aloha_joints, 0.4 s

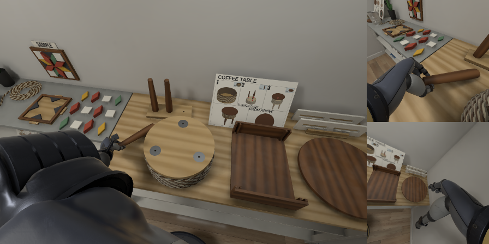R joints 108 71 -67 120 -92 98 -132, 442 -303 1450, 0 0 -100, 100 0 0, 96, tips 15 -12 123, 21 106 124, 4 106 125, -13 107 122, -28 104 102. L joints -40 34 11 90 -25 -31 139, 282 570 880, 58 -3 -81, -5 -100 0, 11, tips 15 -28 124, 15 -65 125, 7 -45 63, -10 -42 57, -22 -41 52. Torso joints 934. Base. Head 37 52. Camera 110 46 1639, 49 37 -78, 60 -80 0
[-0.705, 0.587, 0.195, 1.574, -0.444, -0.544, 2.434, 0.12, 0.015, -0.028, 0.124, 0.015, -0.065, 0.125, 0.007, -0.045, 0.063, -0.010, -0.042, 0.057, -0.022, -0.041, 0.052, 1.887, 1.245, -1.166, 2.102, -1.614, 1.702, -2.309, 1.00, 0.015, -0.012, 0.123, 0.021, 0.106, 0.124, 0.004, 0.106, 0.125, -0.013, 0.107, 0.122, -0.028, 0.104, 0.102, 0.934, 0.000, 0.000, 0.000, 0.648, 0.901]

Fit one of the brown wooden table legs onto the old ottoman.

[-0.753, 0.715, 0.206, 1.743, -0.276, -0.697, 2.390, 0.00, 0.017, -0.049, 0.117, 0.019, -0.043, 0.118, 0.006, -0.044, 0.064, -0.011, -0.043, 0.056, -0.022, -0.042, 0.051, 1.886, 1.246, -1.166, 2.102, -1.615, 1.702, -2.309, 1.00, 0.015, -0.012, 0.123, 0.021, 0.106, 0.124, 0.004, 0.106, 0.125, -0.013, 0.107, 0.122, -0.028, 0.104, 0.102, 0.935, 0.000, 0.000, 0.000, 0.647, 0.901]
